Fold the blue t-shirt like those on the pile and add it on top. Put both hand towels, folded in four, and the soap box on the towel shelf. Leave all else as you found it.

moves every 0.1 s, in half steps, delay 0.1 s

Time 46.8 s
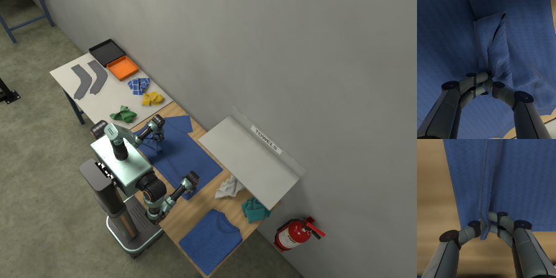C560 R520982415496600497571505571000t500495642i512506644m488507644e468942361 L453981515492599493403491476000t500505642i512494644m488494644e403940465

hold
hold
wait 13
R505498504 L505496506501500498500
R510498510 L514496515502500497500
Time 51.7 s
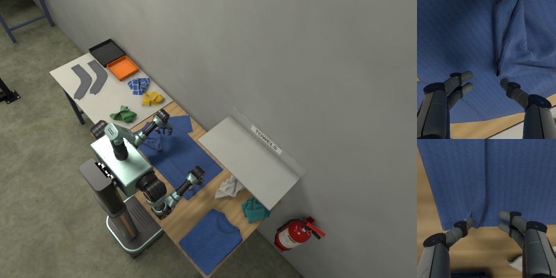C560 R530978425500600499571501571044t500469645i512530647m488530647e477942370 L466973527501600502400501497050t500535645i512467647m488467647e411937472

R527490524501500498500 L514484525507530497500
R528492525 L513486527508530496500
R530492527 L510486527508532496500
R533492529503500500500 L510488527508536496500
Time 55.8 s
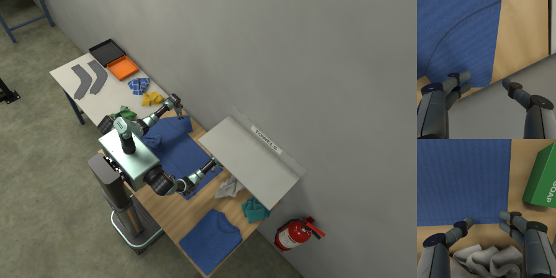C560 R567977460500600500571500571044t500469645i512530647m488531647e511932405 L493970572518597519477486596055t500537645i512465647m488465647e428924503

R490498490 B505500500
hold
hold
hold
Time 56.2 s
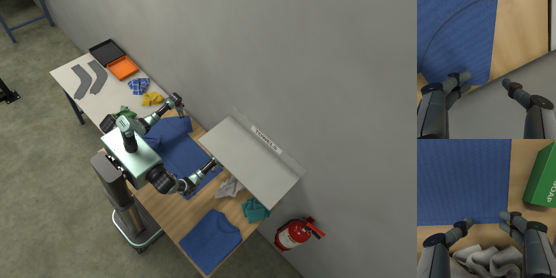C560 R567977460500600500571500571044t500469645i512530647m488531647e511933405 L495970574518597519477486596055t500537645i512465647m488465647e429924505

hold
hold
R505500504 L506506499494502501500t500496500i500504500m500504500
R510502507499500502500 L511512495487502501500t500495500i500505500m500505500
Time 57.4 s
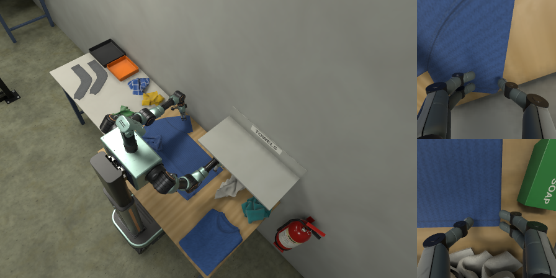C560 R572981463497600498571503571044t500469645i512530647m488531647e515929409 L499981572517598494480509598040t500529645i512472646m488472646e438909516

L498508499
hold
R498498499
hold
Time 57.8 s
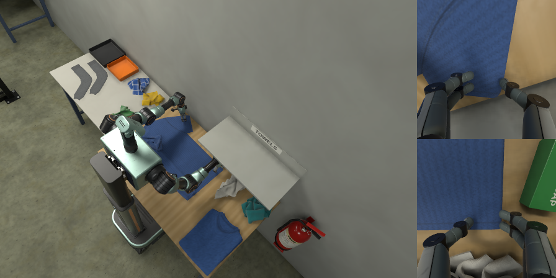C560 R571983463497600498571503571044t500469645i512530647m488531647e515930409 L500983572517598494480509598044t500531646i512470646m488470646e438908517

hold
hold
L496496495
hold
hold
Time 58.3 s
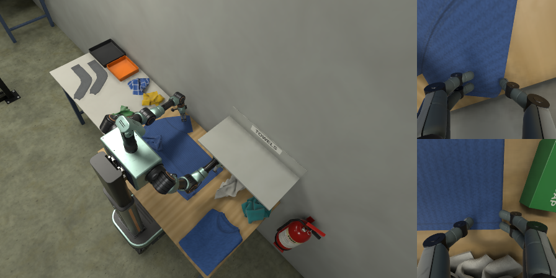C560 R571983463498600498571503571044t500469645i512530647m488531647e515930409 L500983572517598494480509598044t500531646i512470646m488470646e438909516

hold
L497498498
R498502499 L498500496
R498504499 L498502496
R497506498 L500504497
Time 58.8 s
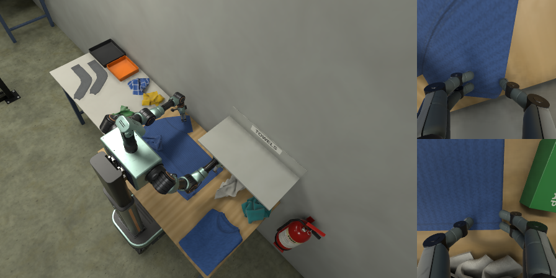C560 R571984463498600498571503571044t500469645i512530647m488531647e515930409 L499984572517598494480509598044t500531646i512470646m488470646e438909516

R498506496 L500504497
R500506497 L500504497
R498506499 L498506496t500501500
Ri500501500
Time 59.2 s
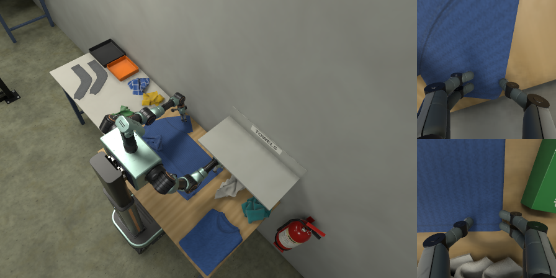C560 R571985463498600498571503571044t500469645i512530647m488530647e515930409 L500984572517598495480509598043t500531645i512470646m488470646e439908516

hold
Ri500501500
R497506498
Ri500502500
Lt500502501
Lt500503501
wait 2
L498504496500500500500t500503501
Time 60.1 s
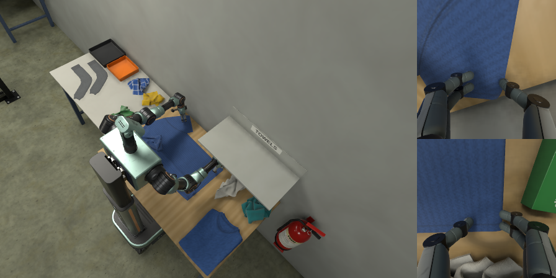C560 R571985463498600499571502571045t500469645i512530646m488530646e515930409 L500984572517598495480508598043t500531645i512470646m488470646e439908517

R500506497500500500500 L498504496504500501500
R498506496501500498500
Ri500502501 Lt500503501
Rt500504499i500498500m500497500 L499504494t500497500i500502500m500503500
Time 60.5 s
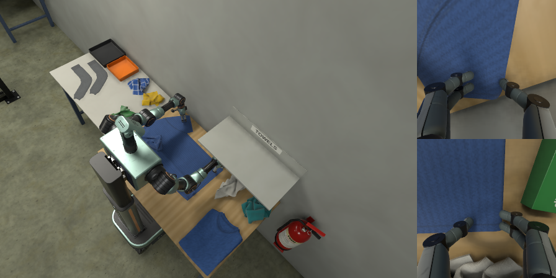C560 R571985463500600500571501571045t500469645i512530646m488531646e514930408 L500985572517599498480506598044t500531645i512470646m488470646e438910515

R498504496t500514497i500489498m500489498 L497504493t500488497i500509498m500509498
R496506495t500525492i500480495m500480495 L499504492t500477493i500517496m500517496
R495504494t500532486i500473491m500473491 L500504490t500468486i500525492m500525492
R493502493t500525489i500478493m500478493 L500502490500500500500t500474489i500522493m500522493
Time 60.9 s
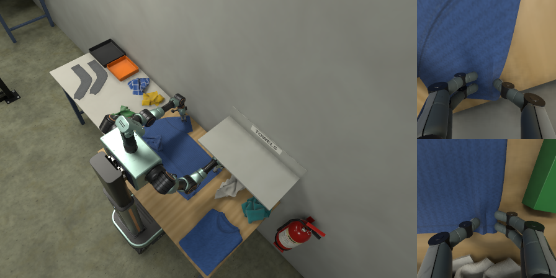C560 R571985463499600499571501571015t500486641i512518643m488517644e514931408 L500985572517599497480506598018t500516641i512480644m488481644e438910515

R495500494t500511496i500488497m500488497 L499500492t500488496i500514497m500513497
R495502494t500505500i500494499m500493499 L497500493t500497500i500506499m500505499
R495504494t500495504i500502502m500501501 L497500493t500506504i500498502m500498502
R495504494t500487507i500509504m500508503 L499500492t500514507i500491504m500491504
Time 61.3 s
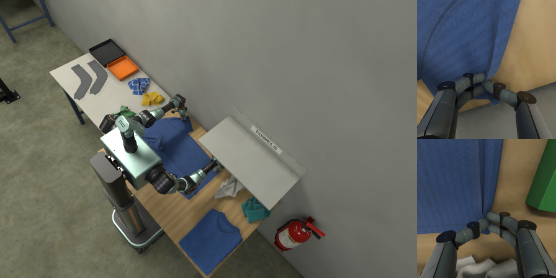C560 R570986462499600499571501571000t500495638i512509642m488510643e513931407 L500986571517599498480506598000t500504638i512491642m488491642e438912514

R495504494t500483507i500511504m500510503 L499502492t500517507i500489504m500488504
Rt500486506i500509504m500508504 L500504493t500513506i500489505m500492503
R495506494t500488505i500506503m500506503 L499506492t500507503i500490504
R494508495t500499501i500500501m500500501 L499508492t500500501i500498502m500503500
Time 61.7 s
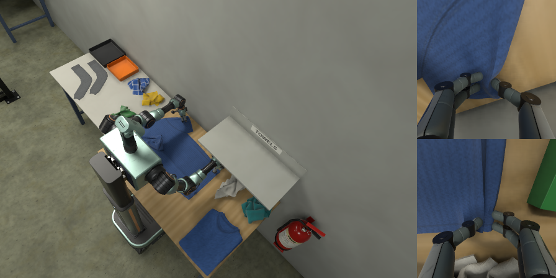C560 R569985461499600500571501571017t500484644i512518646m488518646e513932406 L501985569517599498480506598016t500517644i512485645m488482646e438912513

R494510495t500512496i500489497m500490497 L499508492t500487495i500508498m500512496
R494508495t500521491i500482493m500483493 L499508492t500476488i500517493m500521491
R493506493t500528485i500476489m500476489 L499506492t500471483i500522490m500524489
R493502493t500523486i500479490m500479490 L497502493t500479487i500518492m500518491
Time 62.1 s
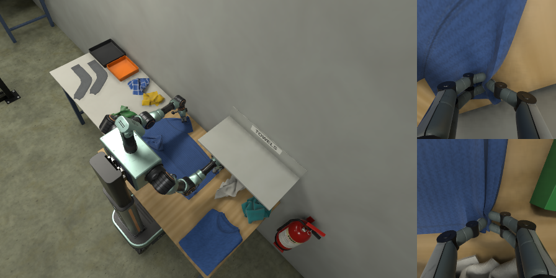C560 R569986461499600499571501571000t500494641i512510644m488510643e512932406 L501986568517599497480506598000t500506640i512492642m488492643e438913512

R491502491t500521487 L497500490t500480488m500517492
R491504491t500521487 L498502489
Li500516493m500517492
L499504494
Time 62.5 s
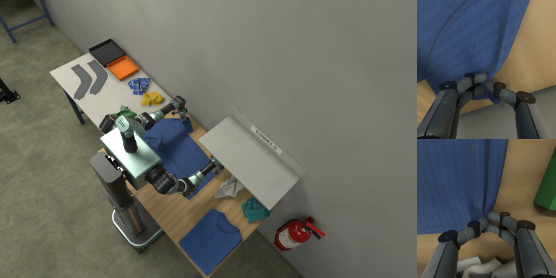C560 R568986460499600499571501571000t500495641i512510644m488509643e511933404 L501986567517599498480506598000t500506640i512493642m488493643e437915511

Li500517493
Lt500479488m500518492
Lm500518491
Li500517492
Lt500478487
Lt500478486m500519490
R497502498 L498498496502500501500
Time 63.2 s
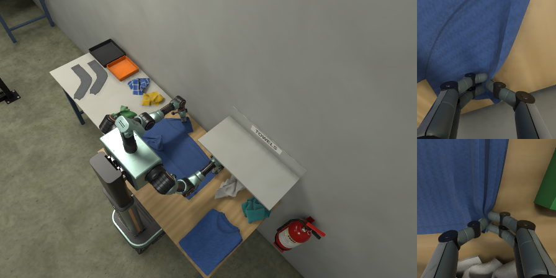C560 R568986460499600500571501571000t500495641i512510644m488509644e511933404 L501985567517599498480506598000t500506641i512494643m488493644e437915511

R497496498 L495484494506500502500i500518491
R497490498 L493470493510498503500
R498486496t500521487 L489460492513498502500t500482490i500514494m500515493
R498482496i500480491m500482491 L487458491515498503500t500487494i500510496m500511495
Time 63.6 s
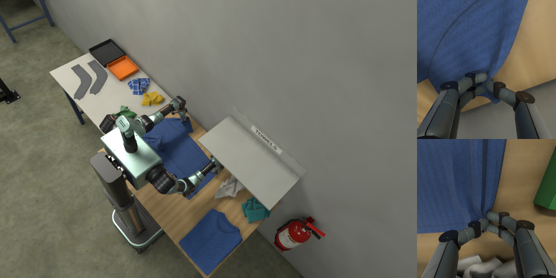C560 R567985460499600499571501571000t500496640i512509644m488508643e511933404 L500982566515599503479501598000t500506641i512494643m488493644e436918508

R497480498 L484460488515498503500t500492497i500506498m500507497
R498482499501500498500m500481491 L482460487513498502500t500488494i500509496m500510495
R497484498t500521487i500481490 L478462482508500499500t500490496i500508498m500508497
R494484495502500497500 L475460480505500496500t500487494i500510496m500511495
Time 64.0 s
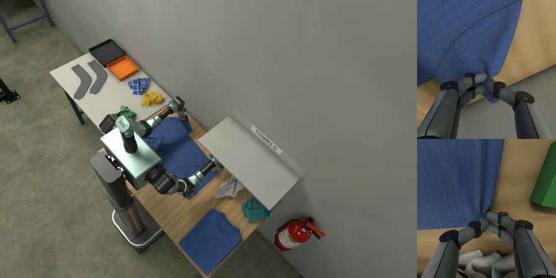C560 R567981459500600500571501571000t500496641i512507644m488507644e511933404 L497973564513598513478490597000t500506642i512493644m488493644e433924501

R492484494502500497500t500522486i500480490m500481490 L469460475505500496500t500484492i500513495m500514494
R490482490504500495500 L465460470505500496500t500480488i500516492m500517491
R487484488505500496500m500480490 L463464463504500495500t500478486i500519491m500520490
R486486485505500496500 L459468461502500497500t500475483i500521489m500522488
